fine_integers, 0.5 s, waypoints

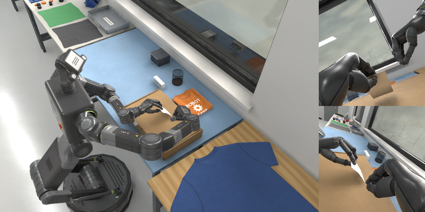R 508 -261 172, -11 44 -89, 50 80 33, 0, tips 15 41 124, 21 51 126, 4 50 125, -12 51 122, -27 53 109. L 470 -157 163, 83 -24 -51, -54 -8 -84, 0, tips 15 -41 123, 21 -51 125, 4 -53 124, -12 -51 121, -28 -51 109. Base. Camera -129 -1085 1385, 36 57 -74, 85 -53 1
50799,-26098,17167,-7143,-27646,-5993,0,1480,4124,12397,2145,5109,12583,416,4985,12529,-1209,5128,12188,-2731,5337,10946,47047,-15743,16272,-16293,17176,-11578,0,1482,-4109,12308,2096,-5146,12507,377,-5255,12441,-1205,-5105,12069,-2791,-5060,10900,0,0,0

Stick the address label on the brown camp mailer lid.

50795,-26140,17148,-7144,-27652,-5997,24,1566,4433,12305,2074,4763,12468,423,4927,12506,-1210,5194,12189,-2736,5370,10945,46919,-15757,15547,-16291,17189,-11580,0,1596,-5080,11972,2033,-4340,12087,440,-4897,12190,-1201,-5130,12068,-2783,-5057,10901,-2,-16,-2
